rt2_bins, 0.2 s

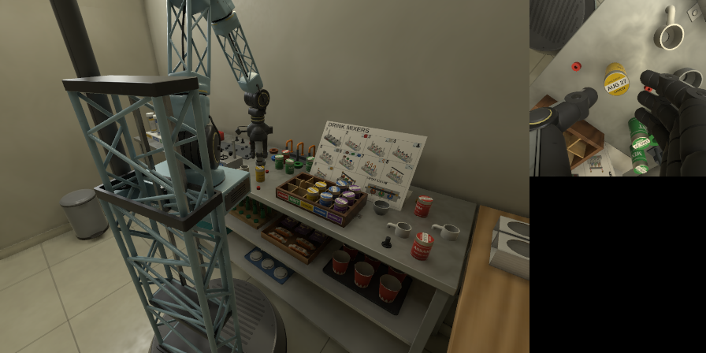R 475 18 925, 5 4 -100, 86 51 7, 56, tips 0 -40 175, 30 38 178, 0 38 178, -30 38 178. Base. Camera -435 -510 1367, 78 43 -46, 47 -88 -3

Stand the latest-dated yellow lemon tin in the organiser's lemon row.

0 128 127 115 128 128 128 162 128 128 128 128 128 128 128 128 128 128 128 128 128 128 128
